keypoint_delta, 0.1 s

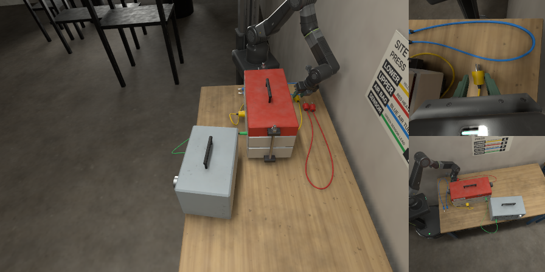R 437 905 1095, -20 88 42, 98 14 16, 37. Base. Camera 1800, -8 73 68, 99 10 0

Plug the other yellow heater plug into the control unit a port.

R500519488502495513503493513 B500500500
